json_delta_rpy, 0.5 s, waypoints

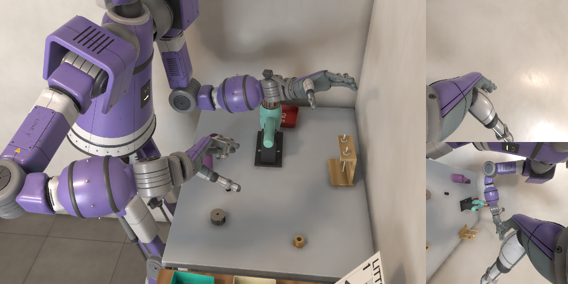R 383 -198 345, 77 41 -49, -41 90 12, 96, tips 15 -11 123, 24 105 124, 6 106 125, -10 40 66. L 528 155 345, 63 -77 11, -67 -61 -43, 96, tips 15 12 123, 21 -106 124, 4 -106 125, -13 -107 122. Base. Camera 676 -915 1075, -33 69 -65, 92 39 -5

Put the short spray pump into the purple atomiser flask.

{"right": {"position": {"x": -5.5, "y": 19.7, "z": -52.0}, "rotation": {"roll": 16.7, "pitch": 22.0, "yaw": -12.9}, "thumb": {"thumb_x": -0.1, "thumb_y": -0.7, "thumb_z": 0.1}, "index": {"index_x": 0.1, "index_y": 0.1, "index_z": 0.0}, "middle": {"middle_x": 0.0, "middle_y": -0.2, "middle_z": 0.0}, "ring": {"ring_x": 0.0, "ring_y": 0.0, "ring_z": -0.1}}, "left": {"position": {"x": -0.1, "y": 0.0, "z": -0.1}}, "base": {"forward": -0.2, "left": 0.1, "turn_left": 0.0}}
